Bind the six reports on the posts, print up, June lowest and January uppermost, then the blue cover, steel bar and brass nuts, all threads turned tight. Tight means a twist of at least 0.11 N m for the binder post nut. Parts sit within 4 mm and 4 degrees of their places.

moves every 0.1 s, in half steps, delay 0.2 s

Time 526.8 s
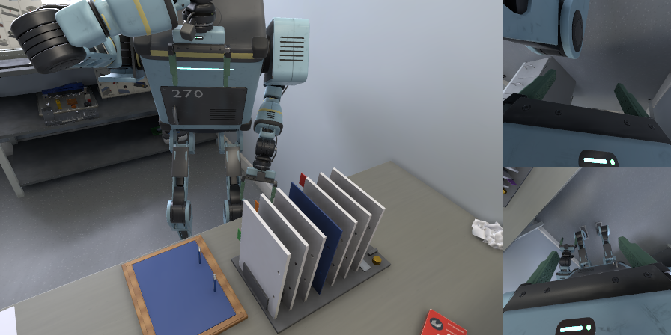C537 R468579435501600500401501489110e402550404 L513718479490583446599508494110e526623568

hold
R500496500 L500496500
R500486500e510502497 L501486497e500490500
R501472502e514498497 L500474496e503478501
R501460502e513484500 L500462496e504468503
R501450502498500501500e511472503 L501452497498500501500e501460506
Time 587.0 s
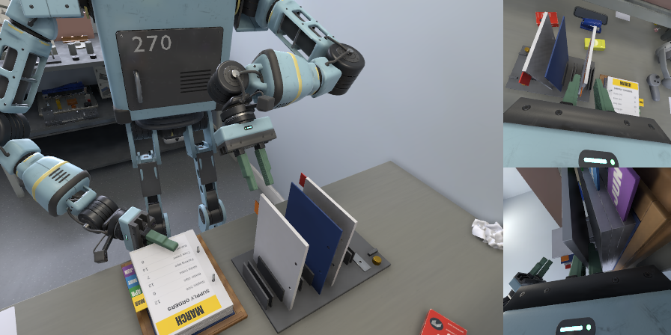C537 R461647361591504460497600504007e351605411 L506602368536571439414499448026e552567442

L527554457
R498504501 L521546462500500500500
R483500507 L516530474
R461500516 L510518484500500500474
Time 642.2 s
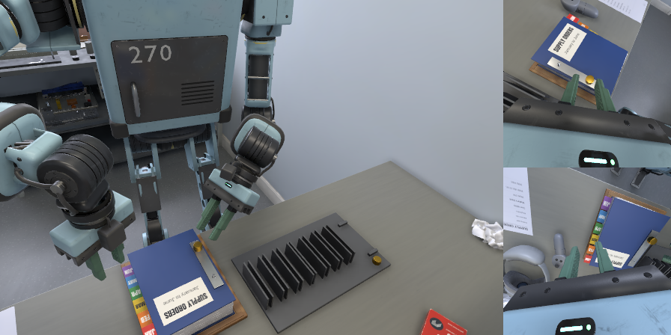C537 R441622332500600499549500587030e367556349 L484633364455571446422499563030e509620468

L624502517505478502500
L625508519503480501500
L623510520501480502500
L622512518500480500500
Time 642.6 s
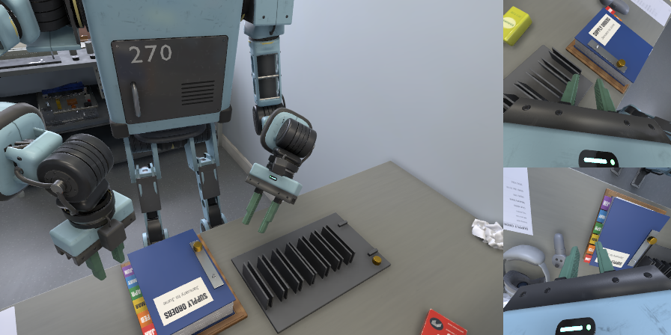C537 R441622332500600499549500587030e367556349 L511632369464573442413496549030e519619472

L623516515498480501500
L623520515498478501500e539492518
L623524515497476499500
L624528512496472497500
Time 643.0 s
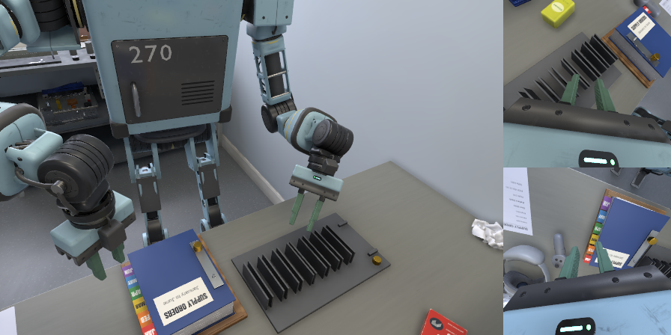C537 R441622332500600499549500587030e367556349 L538635372472572437407495535030e527617476

L623532511496470497500
L614534511498470496500
L600532511500470496500
L583530509500474496500
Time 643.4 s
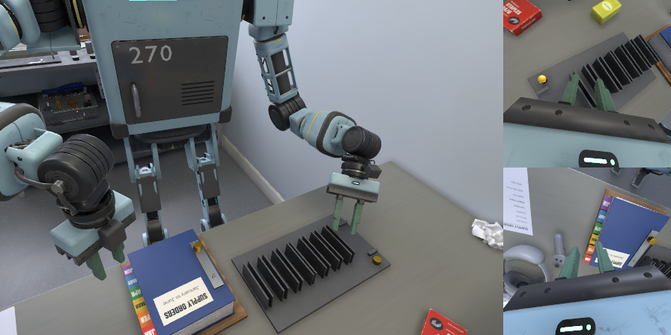C537 R441622332500600499549500587030e367556349 L565641375486571431401496516030e532616477

L564524505500480496500
L540516504501486497500
L516508501
hold
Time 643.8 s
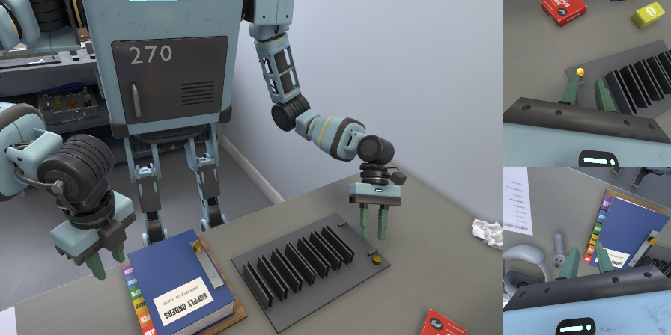C537 R441622332500600499549500587030e367556349 L581647377500571430400499498030e533615475

hold
hold
L500500500
hold
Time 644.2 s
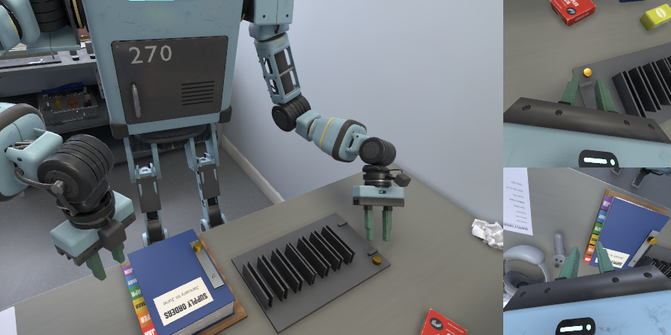C537 R441622332500600499549500587030e367556349 L582648377502571430400499497030e533615475

hold
L501518479499500498500
L500536462
L498538458497500499500
L500530469
L499520480
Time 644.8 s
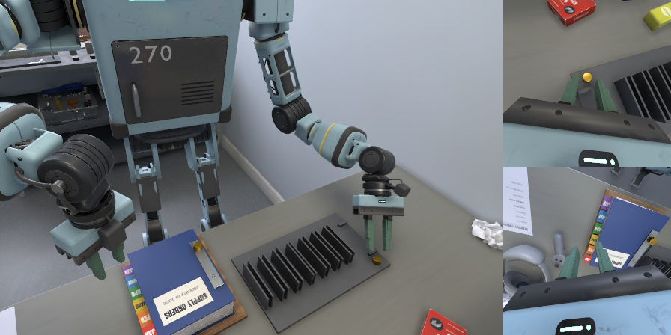C537 R441622332500600499549500587030e367556349 L582653370502571429400500497030e533615470

L501510488499500498470
L500504496
hold
hold
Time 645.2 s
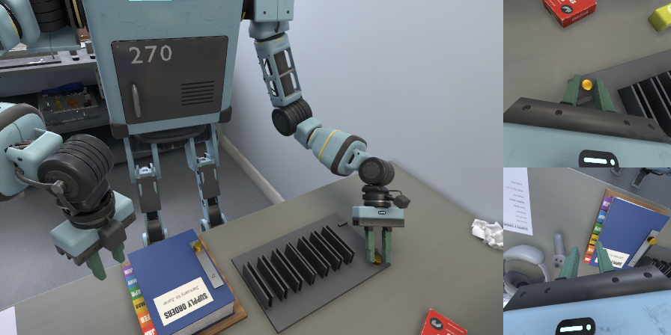C537 R441622332500600499549500587030e367556349 L582656367503570429400501497019e532615467

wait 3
L500492500
L500482500
L500468500e510496506
L495456498500502500500
